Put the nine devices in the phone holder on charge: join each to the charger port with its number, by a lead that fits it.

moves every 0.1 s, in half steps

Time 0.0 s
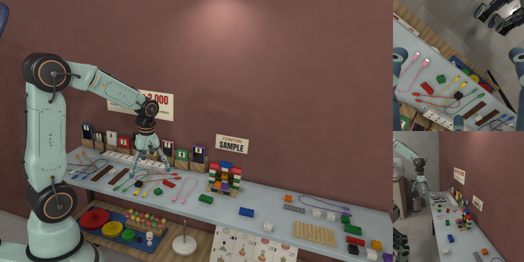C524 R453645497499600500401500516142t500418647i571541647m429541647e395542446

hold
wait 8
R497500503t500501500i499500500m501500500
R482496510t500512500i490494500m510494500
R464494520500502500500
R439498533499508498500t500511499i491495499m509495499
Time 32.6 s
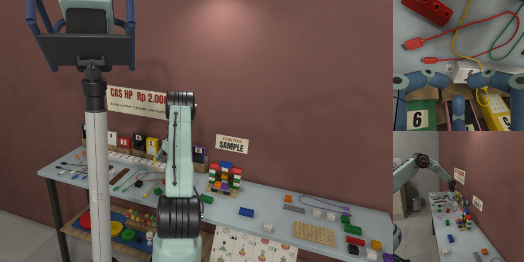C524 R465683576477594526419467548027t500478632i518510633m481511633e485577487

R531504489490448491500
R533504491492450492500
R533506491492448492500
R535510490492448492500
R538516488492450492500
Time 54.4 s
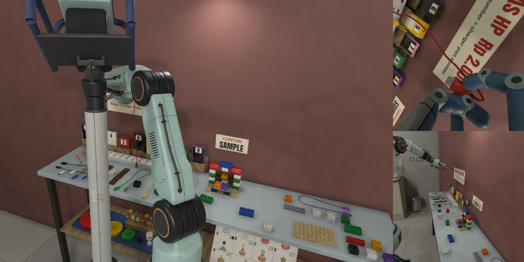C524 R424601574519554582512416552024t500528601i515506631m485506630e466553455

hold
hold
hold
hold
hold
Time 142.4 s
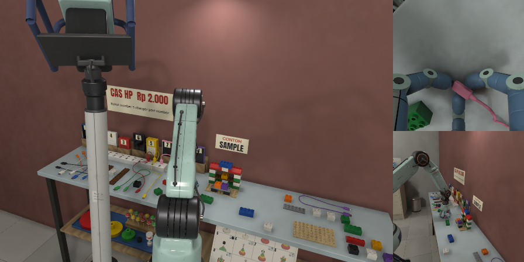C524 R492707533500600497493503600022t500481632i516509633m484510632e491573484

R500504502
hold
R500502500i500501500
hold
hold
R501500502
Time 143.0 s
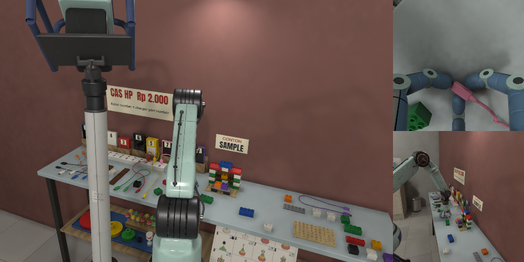C524 R492707533500600497493503600022t500481632i516509632m484510632e491573485

R501500506m500500501
hold
hold
hold
R500500500506500499500
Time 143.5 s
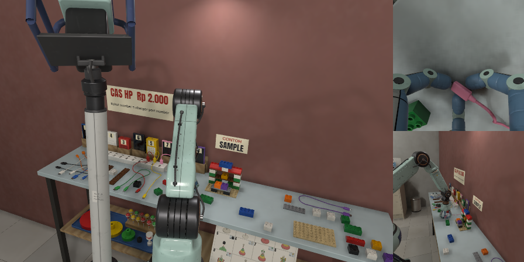C524 R492707534500600498493502600021t500481633i516510632m484509633e491574485

R500500500512500501500
Rm499500500
R500500500504500501500
R500500500
hold
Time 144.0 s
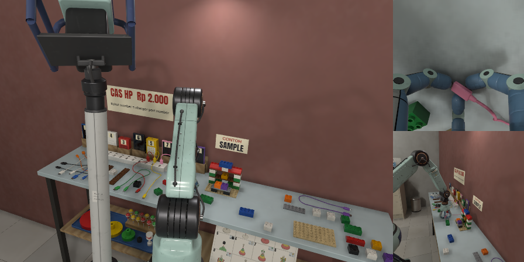C524 R492707534499600503493497600022t500481632i516510632m483509633e492572483

Ri495497501m505497501
hold
Ri491495494m509495494
Ri491495493m509495493
Ri491495493m509496494
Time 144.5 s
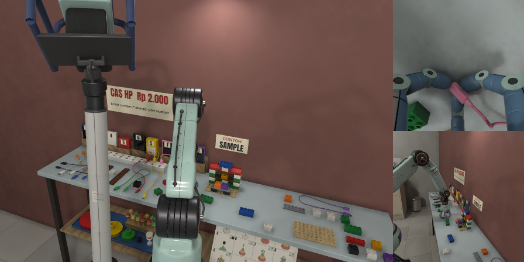C524 R492707534499600503493497600011t500481633i509505629m490505629e492572483

Rt500501500i491496493m508498497
Ri492496492m504499498
Ri492496492m504499497
Ri492496492
Ri492496492
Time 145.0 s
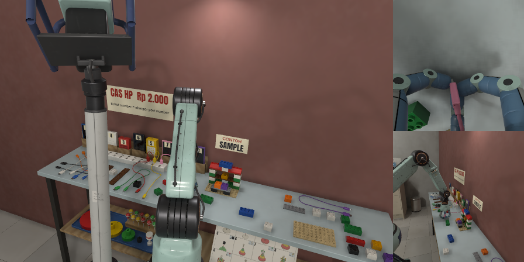C524 R492707534499600503493497600006t500481633i506502627m493502627e492572483

hold
hold
hold
Rt500499500i512508506m490508506
hold
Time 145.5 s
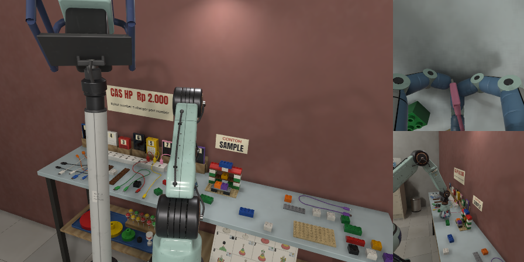C524 R492707534499600503493497600010t500481633i509504628m490505629e492572483

hold
Rt500499500
Rt500499500
Rm499501500
hold
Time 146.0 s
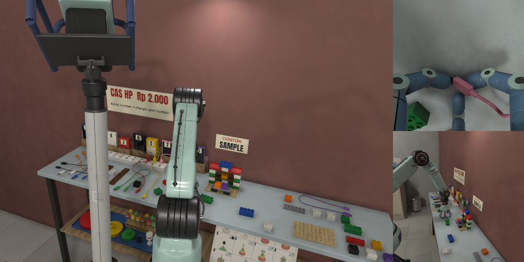C524 R492707534499600503493497600024t500480632i518510632m483510633e492572483

hold
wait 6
R498500500t500497500i502502500m497501500
R497500497
R497500495
R497500497m499501500
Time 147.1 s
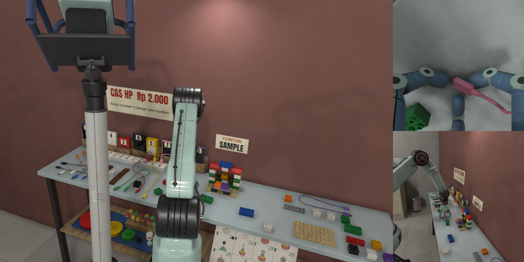C524 R491707534499600503493497600029t500477632i520512632m480511633e491572483

R497494497
R496486499
R498474501
R501464506
R502452511
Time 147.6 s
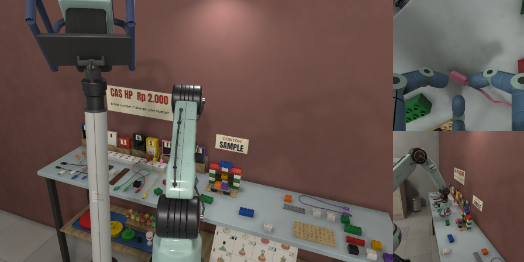C524 R491701534499600503493497600030t500477632i520512632m480512633e491569480

R503448515
R502464511
hold
hold
R500500502
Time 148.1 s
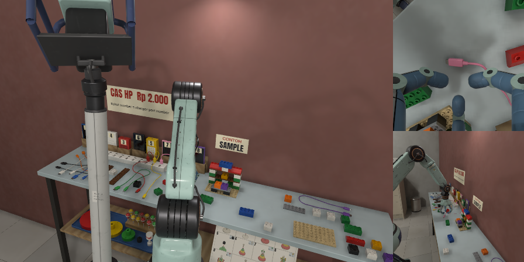C524 R491695536499600503493497600030t500477632i520512632m480512633e491566477

R498500500500498500500t500501500
R495506495498484500500t500504499i496497498m505497498
R494512490497470497500t500503500i498498500m502498500
R494514490497462497500t500504498i495497497m506496497
R494512490496460499500t500499501i501501501m500500501
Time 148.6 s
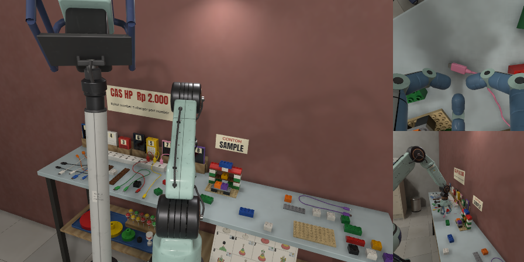C524 R490697534500600501470499596022t500481631i516509631m484509631e490566478

R494512490496460499500t500503499i496498498m505497498
R496512493497462497500t500499501i501501502m498501501
R497516495497464497500m498501501
R497516495496466499500
R497512497496478499500
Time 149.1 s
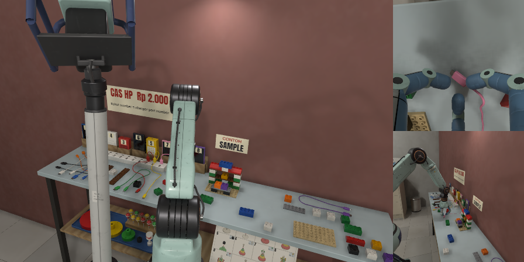C524 R489701532502600498440503580023t500480632i517510632m483509632e489569480

hold
hold
hold
hold
hold
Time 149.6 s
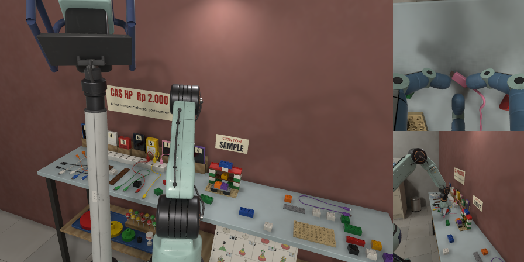C524 R489701532502600497440503580024t500480632i517510632m483510632e489569481

hold
R502510500500506500500
R503520503500510500500
R501524502
R500520502
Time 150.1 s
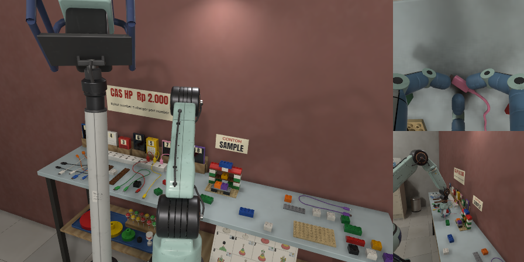C524 R489705533502600497443504582024t500480632i517510632m483510632e489571483

R498516501
R498512501
R500508502
R500506502
hold
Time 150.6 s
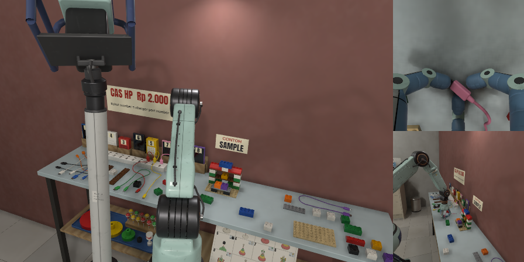C524 R489707533502600497443504582024t500480632i517510632m483509632e489573485

hold
hold
R500500500509498506500
R500498498516496512500i501500501m500501501
R500496498519494515500
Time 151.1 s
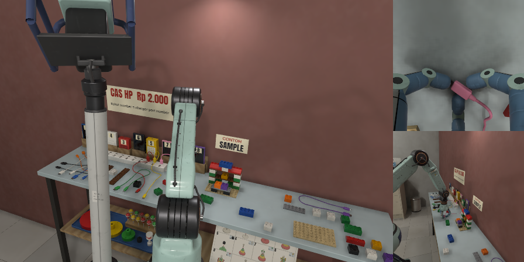C524 R488707533496600505442494581024t500480632i517510633m482510633e490572483

R500496498520494513500
R500496500513496507500
Rm500500499
hold
hold
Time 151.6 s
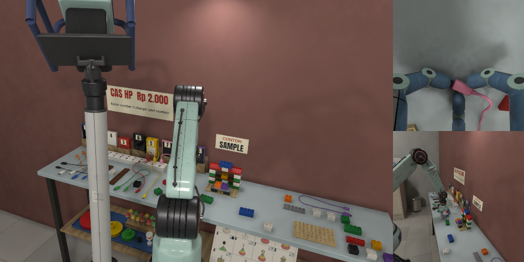C524 R488706533491599512440485579024t500480632i518510633m483510632e492569481

hold
hold
hold
hold
hold
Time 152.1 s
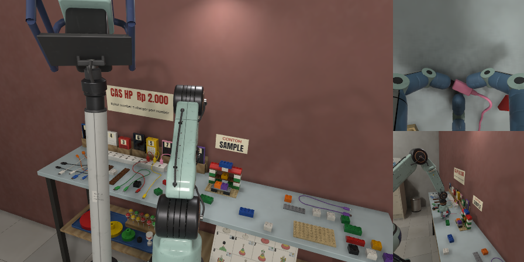C524 R488706533491599512440486579024t500480632i518510633m483510632e492570481

R500492502498490500500
R499484504497482497500
R497488503
R495498505498496500500
R495504505
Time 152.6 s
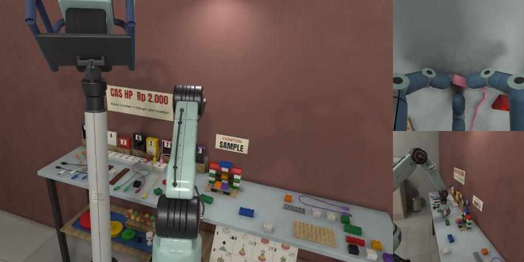C524 R488704534492599509433488574024t500480632i518510633m483510632e492569481

R497508503
R500510500
R500508500
hold
hold
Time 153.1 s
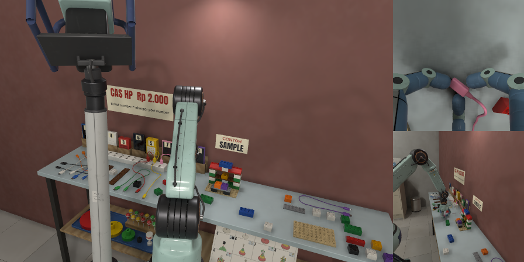C524 R487706534492599509434488574024t500480632i518510633m483510632e492570482

hold
Rt500500501
Ri495497502m505497502
Ri492496497m507496498
Ri491495494m509495494
Ri491495493m509495493
Ri491496493m509495493
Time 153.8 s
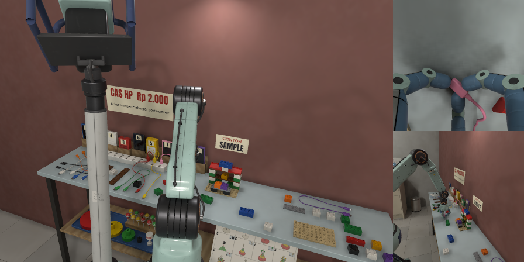C524 R487706534492599509434488574016t500480633i513506631m488506630e492570482

R500502500i490497493m509496493
Rm509497493
hold
hold
hold
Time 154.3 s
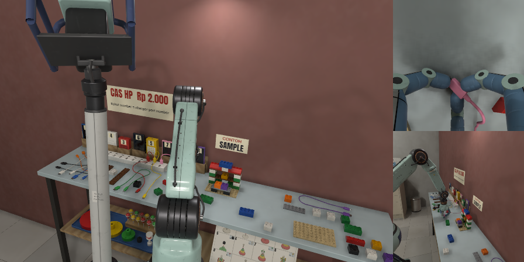C524 R487706534492599509434488574015t500479633i512505630m488505629e492570482

R500482500504500501500
R498462500506502499500
R494442499508514494500
R490434498507528489500
R486436499507534489500
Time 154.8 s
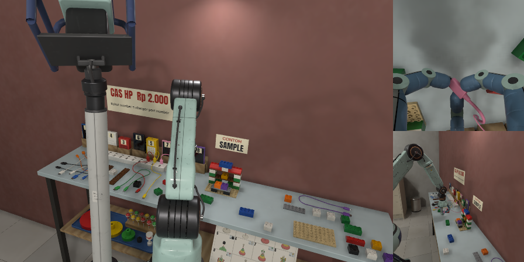C524 R486695534497599515441486580015t500479633i512505630m488504628e489562474

R484444500509536490500
R482450500512538491500
R480454499514538491500
R478458499516536492500
R477460501520536494500
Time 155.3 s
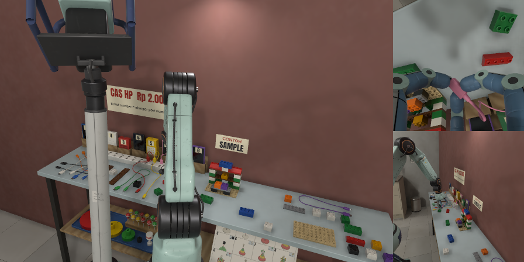C524 R482681535512596525469480593015t500479633i512505630m488504628e484555463

R475464500523534497500
R473464500525534500500
R471466501526532502500
R469466503529532507500
R465468502532530512500
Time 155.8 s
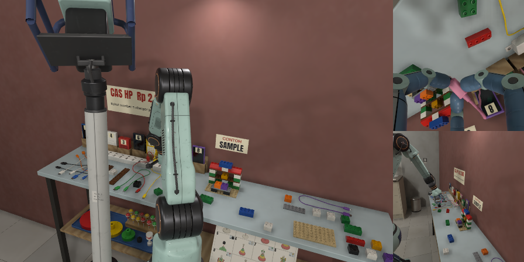C524 R475671535522588541498458591015t500479633i512505630m488504628e480551455

R461468501533528516500
R457470500532524520500
R454468504531522524500
R450470505531518526500
R448474502525512524500
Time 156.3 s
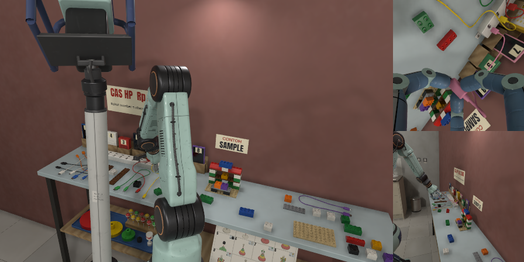C524 R463663536518577561526436573015t500479633i512505630m488504628e479548449

R454480502516504518500
R467488502508498510500
R481494502
hold
R500500500
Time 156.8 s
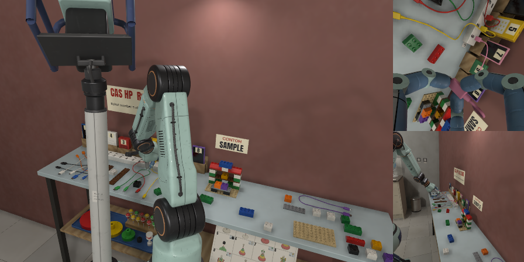C524 R455659537512573567532434567015t500479633i512505630m488504628e478547447

hold
hold
B499495500
B498487500
B496479500
B495475500
